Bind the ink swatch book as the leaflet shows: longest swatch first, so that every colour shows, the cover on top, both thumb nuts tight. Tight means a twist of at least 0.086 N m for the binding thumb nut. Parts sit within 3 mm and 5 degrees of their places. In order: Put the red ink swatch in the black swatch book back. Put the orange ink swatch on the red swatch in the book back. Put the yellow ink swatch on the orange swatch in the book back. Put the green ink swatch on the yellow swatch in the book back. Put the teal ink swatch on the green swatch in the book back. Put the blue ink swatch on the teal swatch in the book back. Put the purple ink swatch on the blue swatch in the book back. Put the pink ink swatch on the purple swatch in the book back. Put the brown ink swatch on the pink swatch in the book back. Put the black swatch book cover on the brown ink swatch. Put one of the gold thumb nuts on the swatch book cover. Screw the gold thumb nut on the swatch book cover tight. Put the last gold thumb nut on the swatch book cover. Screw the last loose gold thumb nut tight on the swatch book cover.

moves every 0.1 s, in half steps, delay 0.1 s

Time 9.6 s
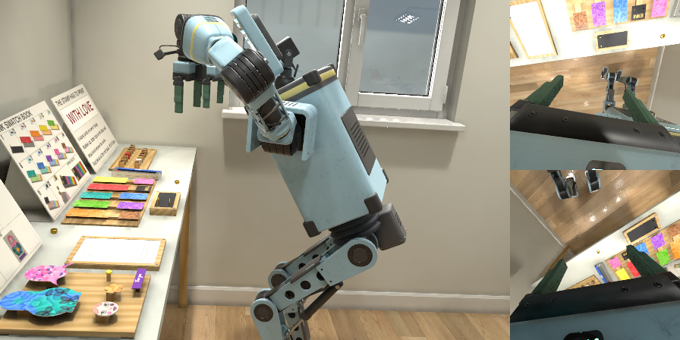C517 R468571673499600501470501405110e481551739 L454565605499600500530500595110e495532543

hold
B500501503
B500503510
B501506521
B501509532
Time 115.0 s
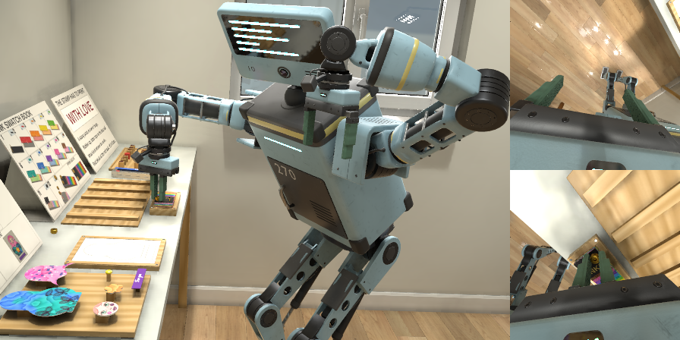C517 R434634612500600500418500557016e427573689 L537565508500600500444500583110e611532502

R500500500500614500500e500494500
R500502500500612498500
R500500500500612498500
R500500500500612500500e500498498
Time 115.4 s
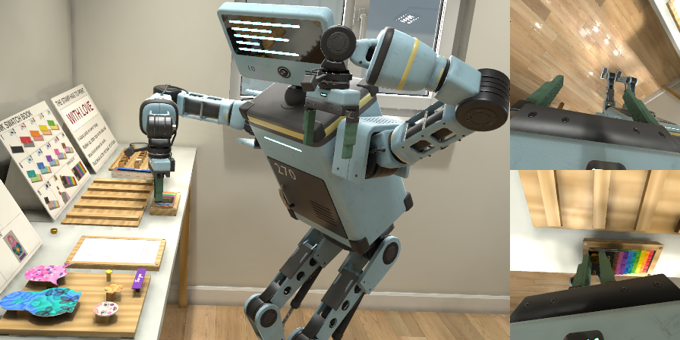C517 R434634613500600500488500599016e427573689 L537565508500600499444500583110e611532502

R500500500500614500500
R502500500500614500500
R500500500500614498500e500496502
R500500500500604498500
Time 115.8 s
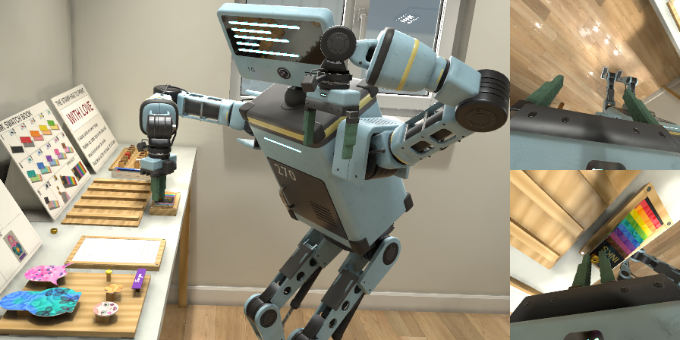C517 R434634613499600500566500576016e427573689 L537565508500600500444500583110e611532502

R500500500500566500500
R500500500500526500500
R500500500
hold
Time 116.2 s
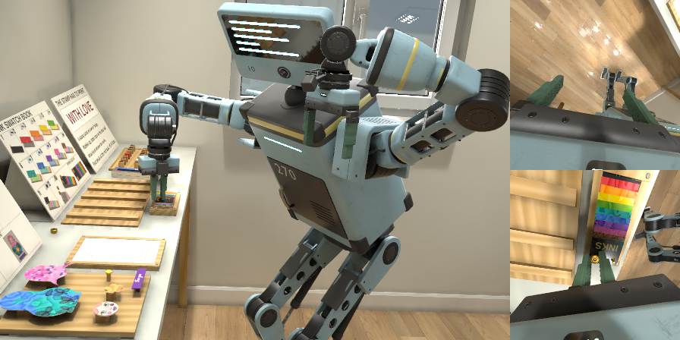C517 R434634613500600500590500544016e427573689 L537565508500600500444500583110e611532502

R500500500500492500514
R500500500500452500506
R500500500500410500500e500496498
R500500500500392500500
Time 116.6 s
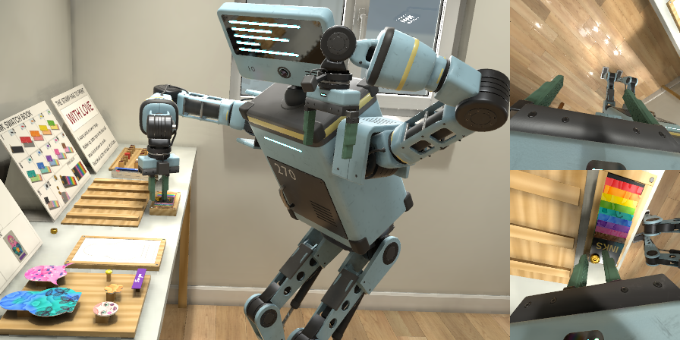C517 R434634613500600500577500564022e427572689 L537565508500600500444500583110e611532502

R500500500500388500500
R500500500500386500500
R500500500498388500500e500500502
R500500500498386500500
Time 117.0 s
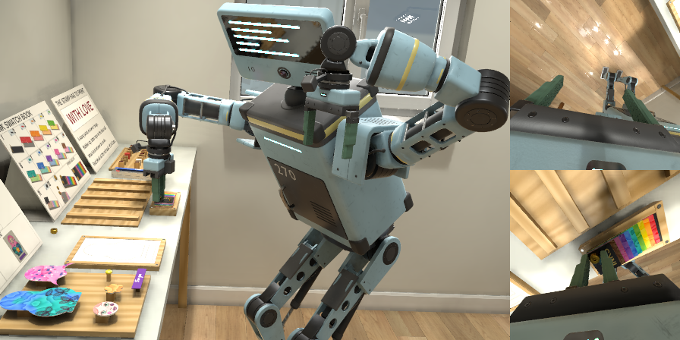C517 R434634613500600500505500600022e427573689 L537565508500600500444500583110e611532502

R500500500500386502500
R500500500500388502500e500498498
R500500500500388500500
R500500500500388500500
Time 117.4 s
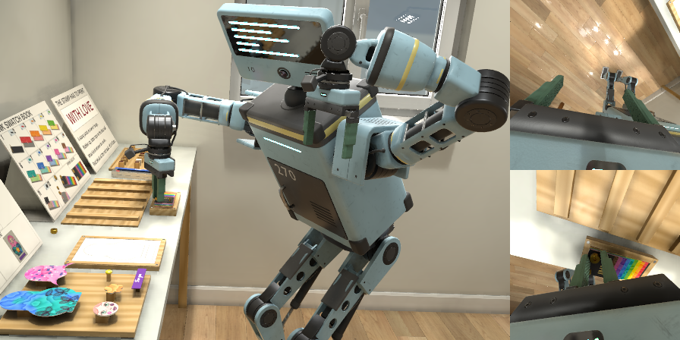C517 R434634613500600500429500570022e427573689 L537565508500600499444500583110e611532502

R500502500500388500500e500502500
R500500500498386500500
R500500500498386500500
R500500500500388500500e500498498
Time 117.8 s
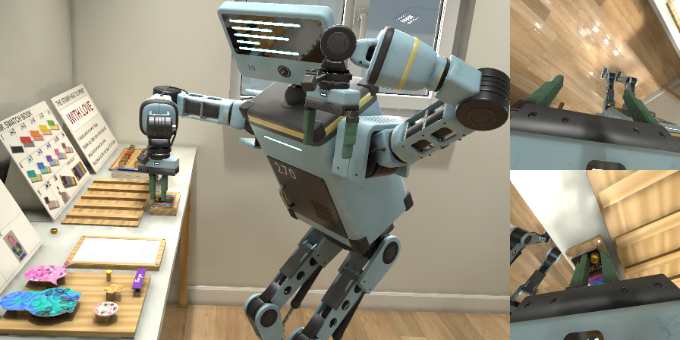C517 R434634613500600500400500494022e427574689 L537565508500600500444500583110e612531502

R500500500500388500500
R500498500500388500500
R500500500500386500500
R500500500500386500500e500498498
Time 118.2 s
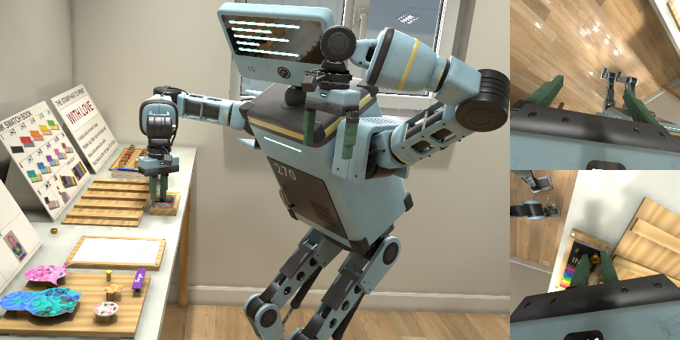C517 R434634613500600500438500422022e427575689 L537565508500600500444500583110e611532502

R500500500500386500500
R500500500498388500500
R500500500498396500487e500502502
R500500500500434502500
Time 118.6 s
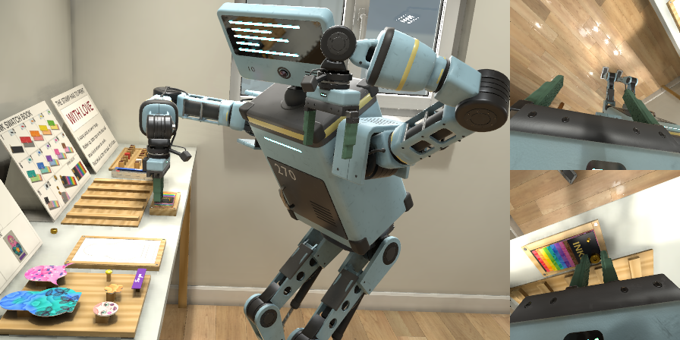C517 R434634613500600499516499401019e427575689 L537565508500600500444500583110e611532502

hold
R500500500500496500500
R500500500500506500500
R500500500500544500500
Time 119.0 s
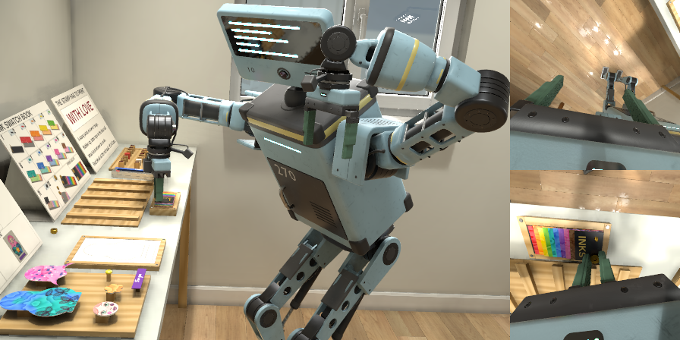C517 R434634613500600500535500406016e427574689 L537565508500600499444500583110e611532502

R500500500500584500500e500498500
R500500500500600500500
R500500500500604500500
R502500500500604498500e500498500
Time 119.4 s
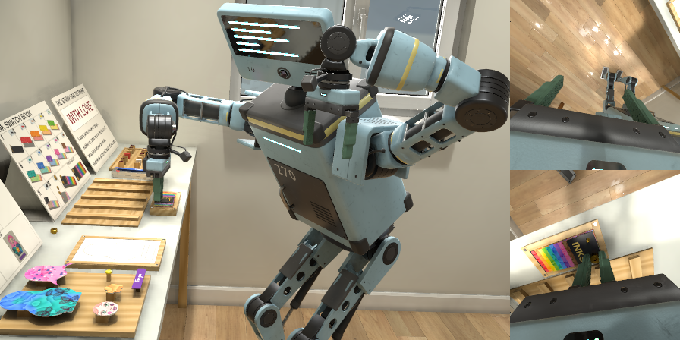C517 R434634613499600500476500403016e427575689 L537565508500600500444500583110e611532502

R500500500500604498500
R500500500501606498500e500496498
R500500500502606500500
R500500500500604500500
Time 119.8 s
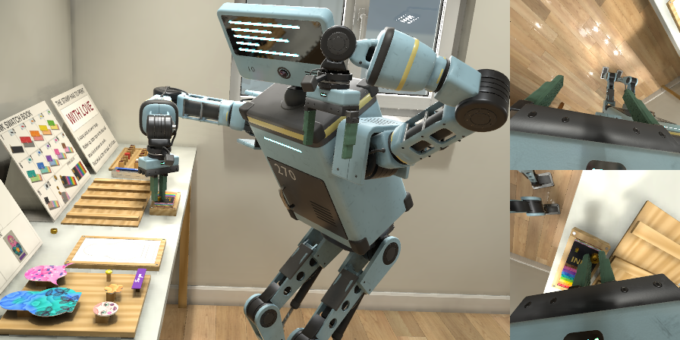C517 R434634612500600500414500448016e427574689 L537565508500600500444500583110e611532502

R500500500500606500500e500494502
R500500500500606500500
R500500500500602500500
R500500500500588498500
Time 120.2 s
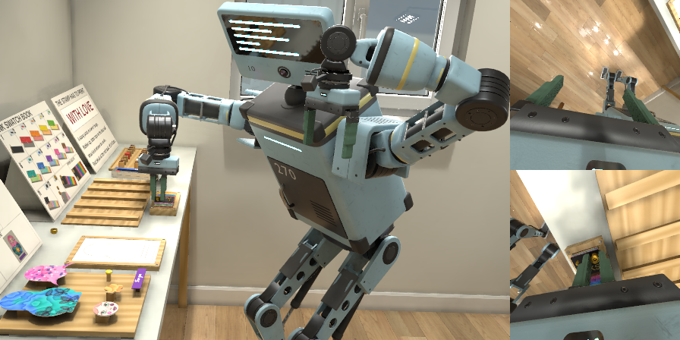C517 R434634612499600500403500523016e427574689 L537565508500600500444500583110e611532502

R500500500500572498500e500494502
R500500500500562500500
R500500500500560500500
R500500500500560500500
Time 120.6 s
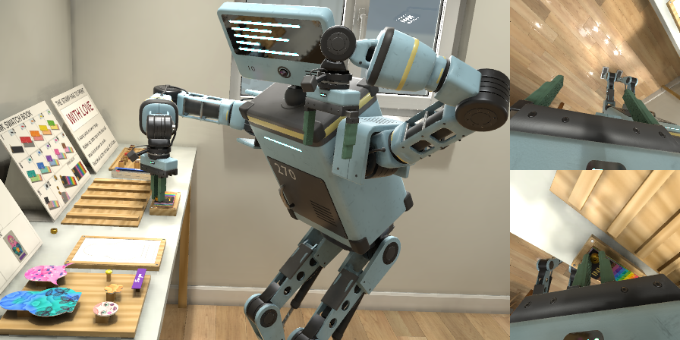C517 R434634612500600500428500569016e427573689 L537565508500600500444500583110e611532502

R500500500500560500500
R500500500500560500500
R500500500500560498500
R500500500500562498500e500492502
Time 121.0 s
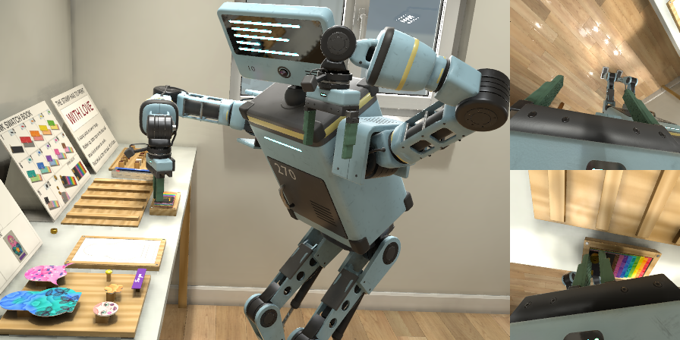C517 R434634613499600500466500594016e427574689 L537565508500600500444500583110e611532502

R500500500500560500500
R500500500500560500500
R500500500500560500500
R500500500500562500500
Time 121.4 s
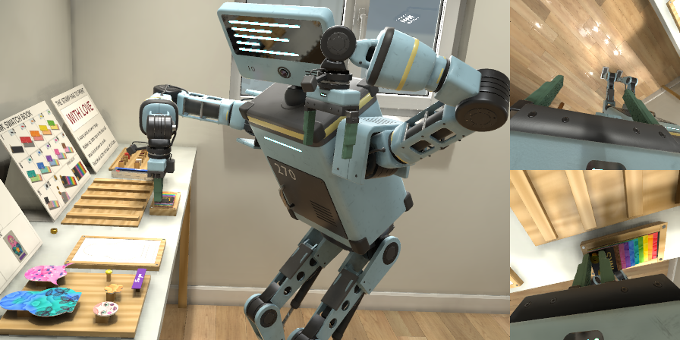C517 R434634613500600500510500599016e427573689 L537565508500600500444500583110e611532502

R500500500500562500500
R502500500500560500500
R502500500500560498500e500492500
R500500500498562499500
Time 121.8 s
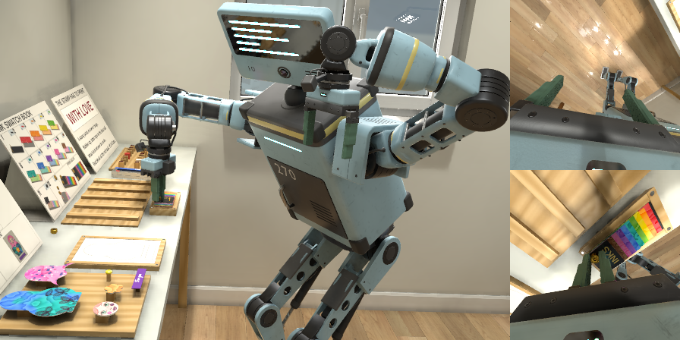C517 R434634613500600500552500585016e427573688 L537565508500600500444500583110e611532502

R500500500500562500500
R500500500500560500500
R500500500500556500500
R500500500500536500500
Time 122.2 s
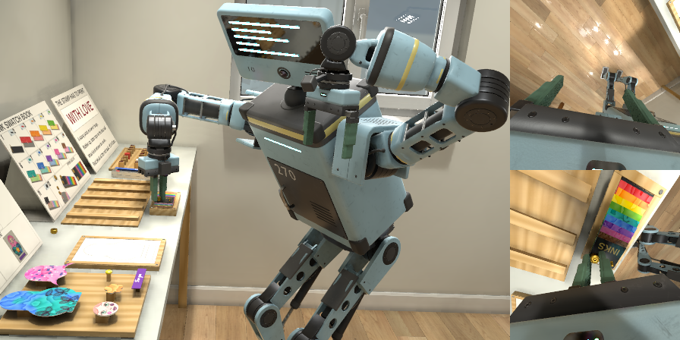C517 R434634612500600500584500554016e427573689 L537565508500600500444500583110e611532502

R500500500500514500500
R500500500500492500500
hold
hold
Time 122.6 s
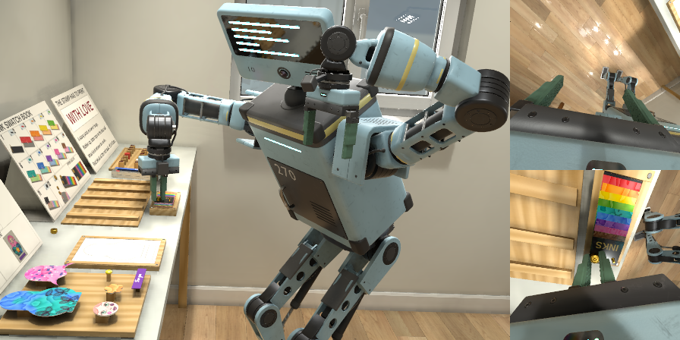C517 R434635612500600500588500548016e427573689 L537565508500600500444500583110e611532502

hold
hold
R500500500500458500515
R500500500500420500506
R500500500500406500500e500496500
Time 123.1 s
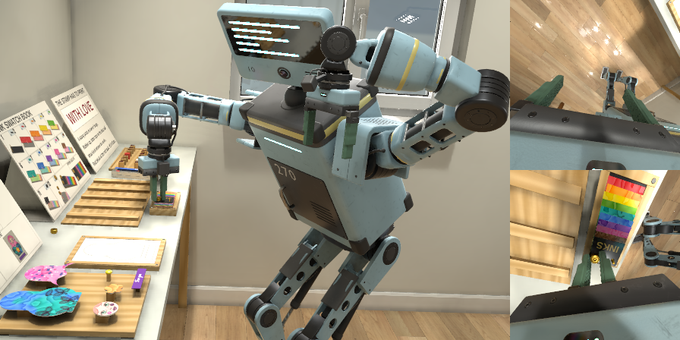C517 R434635612500600500576500565030e427574689 L537565508500600500444500583110e611532502

R500500500500406500500
R500498500500406500500
R500500500500412502487
R500500500499444502500
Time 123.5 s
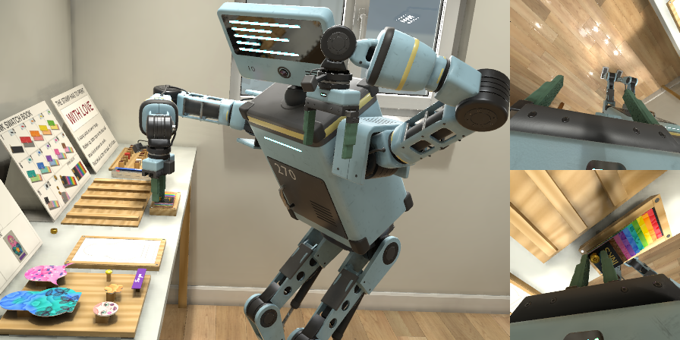C517 R434634612500600500517500599017e427574689 L537565508500600500444500583110e611532502

R500502500500480500500
hold
R500500500500504500492
R500500500500520500500
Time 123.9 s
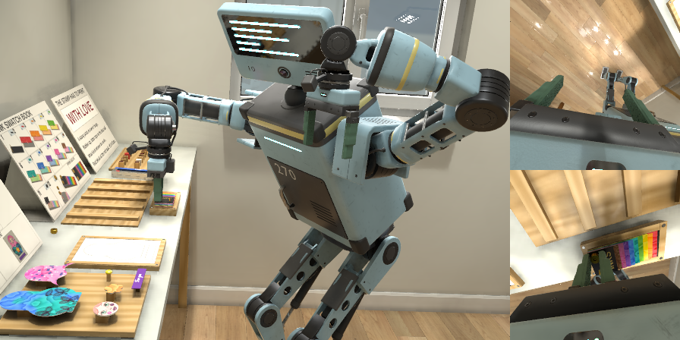C517 R434634612500600500501500600016e427574689 L537565508500600500444500583110e611532502

R500500500500536500500
R500500500500546500500e500494500
R500500500500548500500
R500500500500548498500
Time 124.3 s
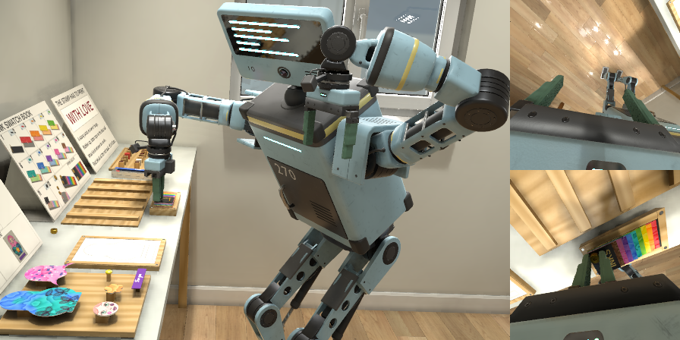C517 R434634613499600500527500596016e427573689 L537565508500600500444500583110e611532502

R500500500500548498500
R500500500500548500500
R500500500500548500500
R500500500500546500500e500494500
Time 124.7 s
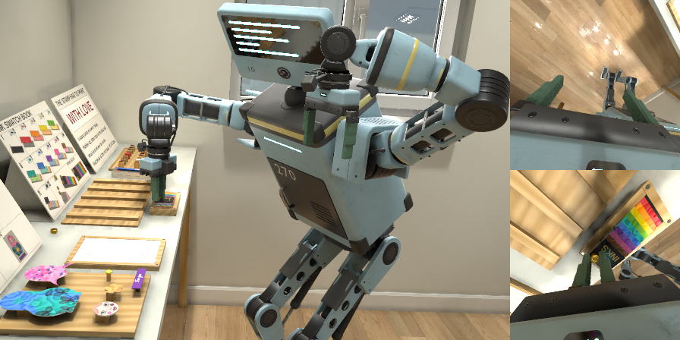C517 R434634612500600500558500581016e427574689 L537565508500600500444500583110e611532502

R500500500500546500500
R500500500500536500500
R500500500500524500500
R500500500500518500500
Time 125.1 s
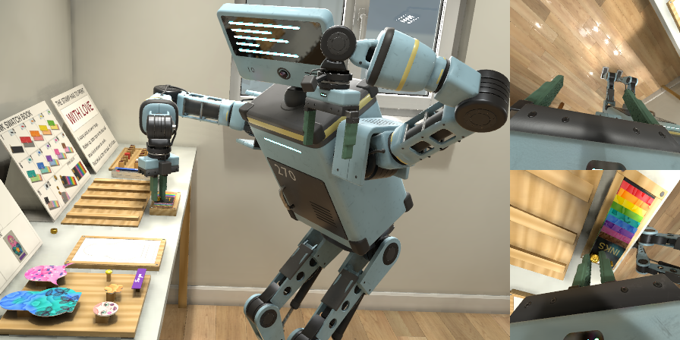C517 R434634612500600500579500562016e427573689 L537565508500600500444500583110e611532502

R500500500500516500500
R500500500500516500500
R500500500500516500500
hold
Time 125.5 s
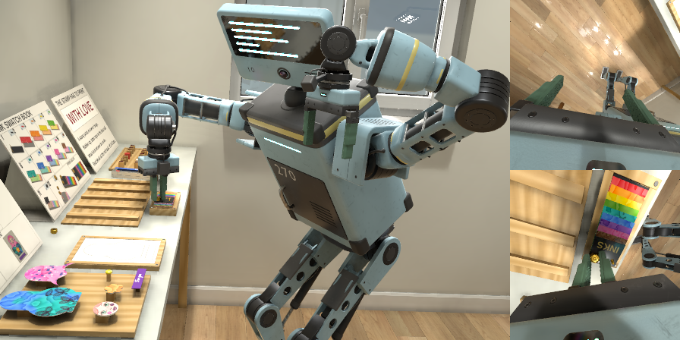C517 R434634612500600500585500552016e427573689 L537565508500600500444500583110e611532502

hold
R500500502500502500515
R500500502500500500506
hold
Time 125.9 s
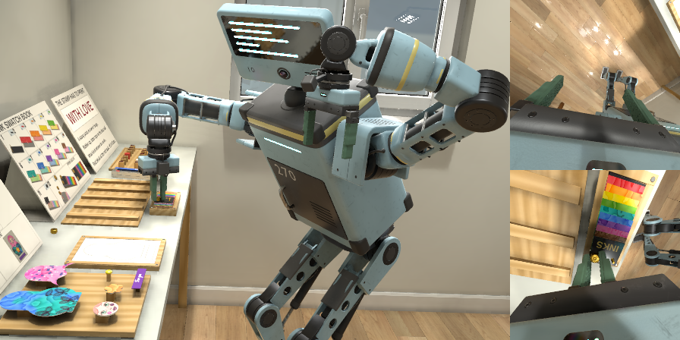C517 R434634612500600500587500550024e427573689 L537565508500600500444500583110e611532502

hold
R500498498
R498486500
R493470504500494500500
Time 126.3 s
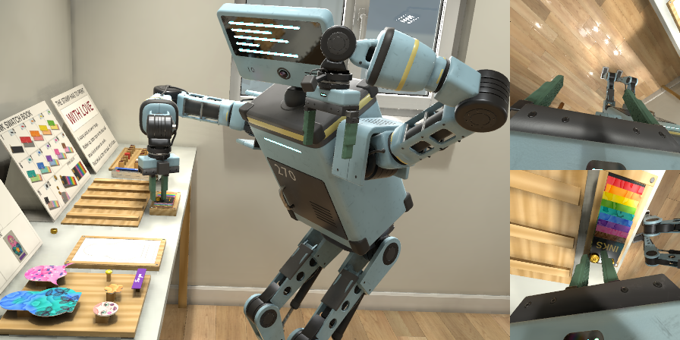C517 R434633613500600500587500550022e427573689 L537565508500600500444500583110e611532502

R471458523500476500500
R443458544500458500500
R422472561500448500500e523492554
R412490570500444500504
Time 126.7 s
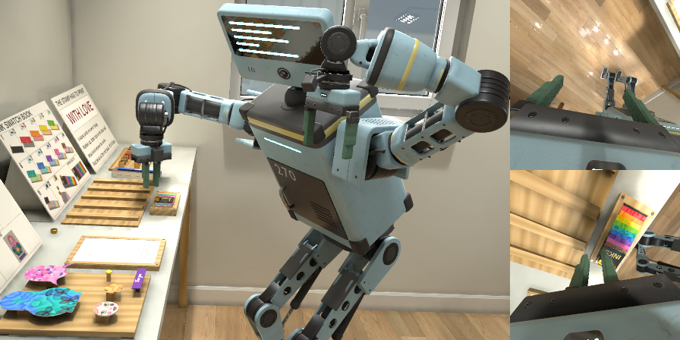C517 R423625621500600500570500571022e430571697 L537565508500600500444500583110e611532502

R408498571500442502500
R408500573500442502504
R408500573500442502500
R408502573500442502503
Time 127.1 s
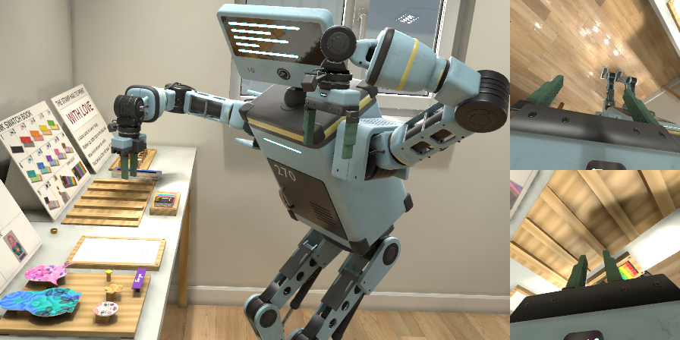C517 R403625636500600499535501594029e434574706 L537565508500600500444500583110e611532502

R406502573502442501500e509500512
R408500571502442501500
R411498568500444502500
R419500564500450502500
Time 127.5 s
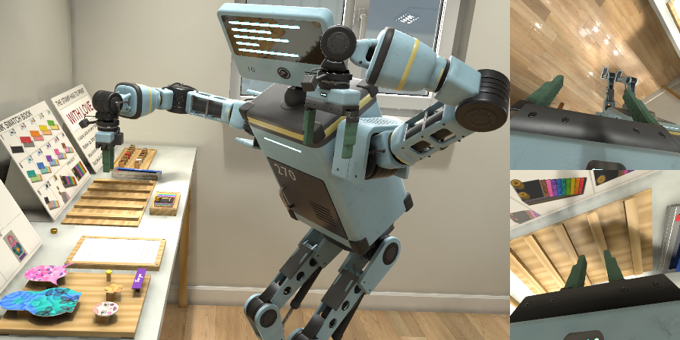C517 R384625651501600500493500600032e435574708 L537565508500600500444500583110e611532502

R439500547500464502500
R461502528500478502505
R480500511
R494500501500498502496
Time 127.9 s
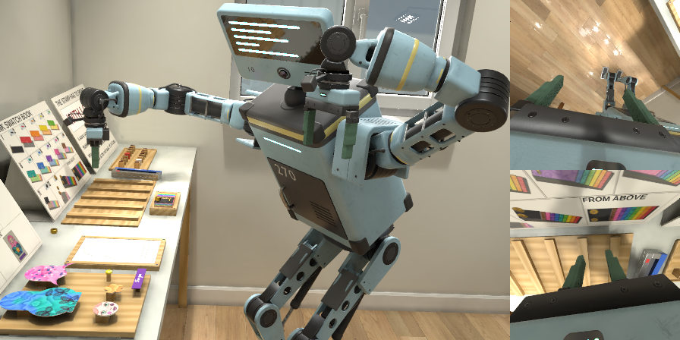C517 R374625658500600500475500597037e434574706 L537565508500600500444500583110e611532502

hold
hold
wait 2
B500502502
B502506509
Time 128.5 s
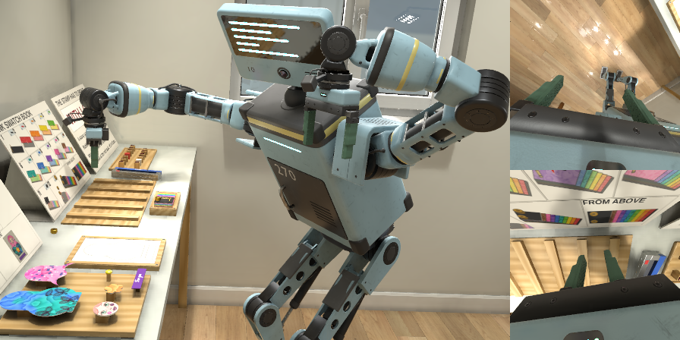C517 R374625658500600500475500597034e434574706 L537565508500600500444500583110e612532502

B503513519
B505521529
B506527537
B506531543
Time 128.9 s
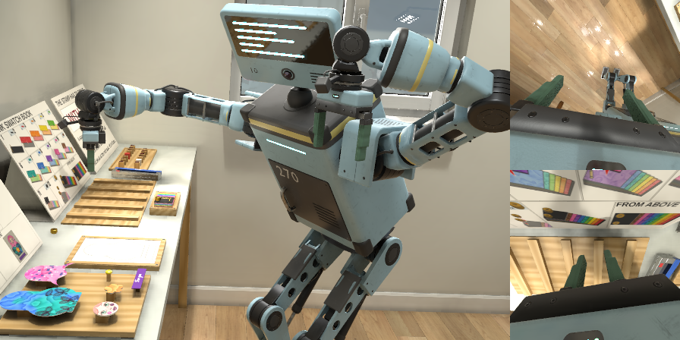C517 R375625640500600500469500595034e431574688 L547565501500600499439500579110e624532499

B507533547
B507534548
B507533547
B506531545
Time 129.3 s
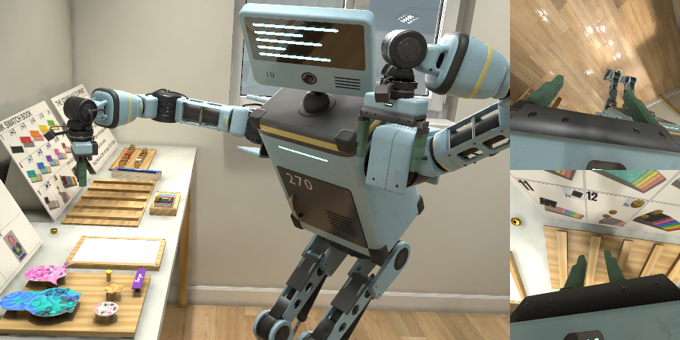C517 R380625600500600500456500590034e429574656 L571565487500600500428500570110e647532496

B506528540
B505523532
R499500502 B504516523
B502509514
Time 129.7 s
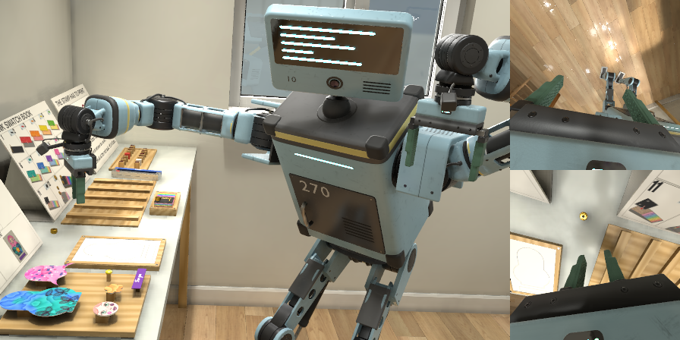C517 R389625570500600500446500584034e431574633 L591565478500600500421500561110e664532496

hold
hold
hold
hold
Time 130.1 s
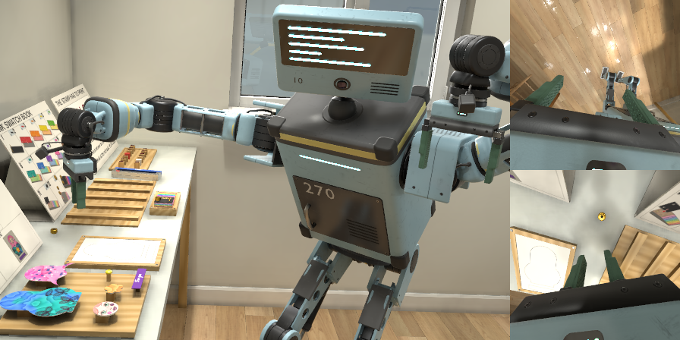C517 R390625567500600500445500583034e431574632 L593565478500600499420500560110e665532496

hold
hold
hold
R484508500
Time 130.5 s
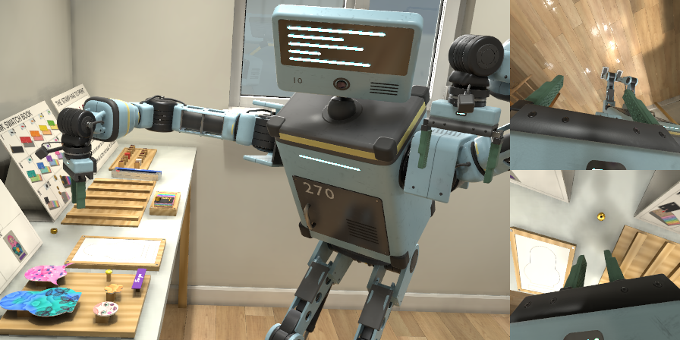C517 R390625567500600500445500583034e431574632 L593565478500600499420500560110e665532496

R463518500
R440540500
R430558500
R449558500
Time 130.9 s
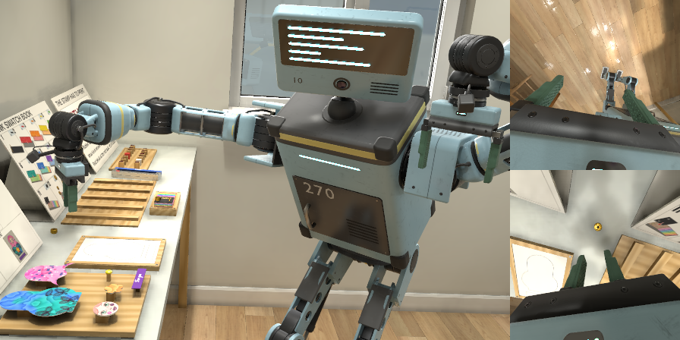C517 R381631566500600500445500583034e430577624 L593565478500600499420500560110e665532496

R475544500
R492524500
hold
hold
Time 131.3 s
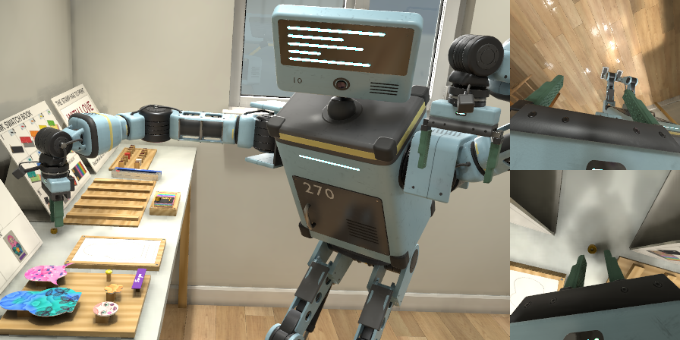C517 R375639566500600500445500583034e429579621 L593565478500600499420500560110e665532496

hold
hold
R498502499
R495502497
R494504493
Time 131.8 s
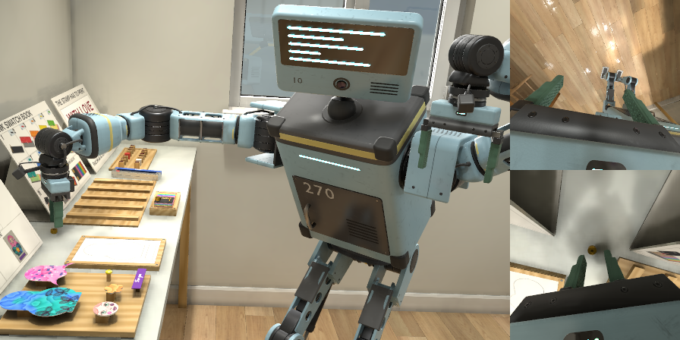C517 R375639566500600500445500583034e429579620 L593565478500600499420500560110e665532496

R496504493
R494504493
R494504493
R497506495
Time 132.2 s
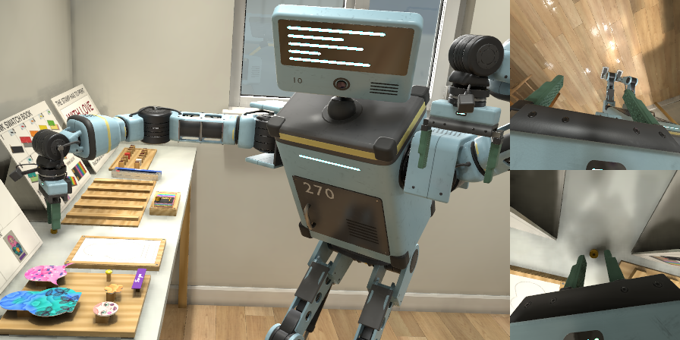C517 R374640564500600500445500583034e429580617 L593565478500600499420500560110e665532496

R498508499
R500510500500500500490
R500512500
R500512500
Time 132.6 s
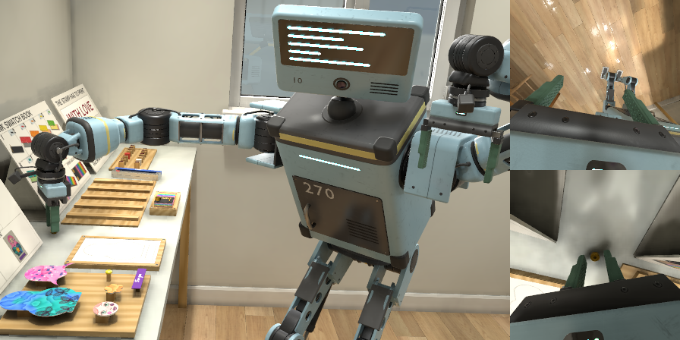C517 R374642564500600500445500583024e429581617 L593565478500600499420500560110e665532496

R500512500
R500512500
R500510500
R500510500
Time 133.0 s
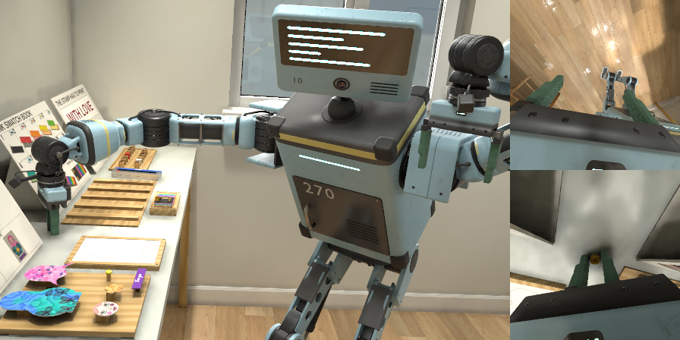C517 R374645564500600500445500583024e429582616 L593565478500600499420500560110e665532496

R500512500
R500500500
hold
hold
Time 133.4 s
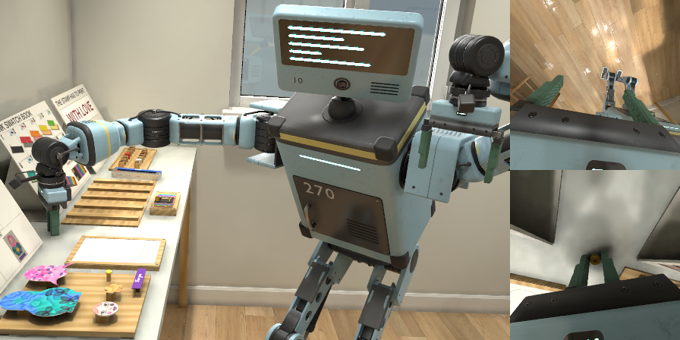C517 R374645564500600500445500583024e429582616 L593565478500600499420500560110e665532496

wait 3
R498500500500500500487
hold
R500500500
hold
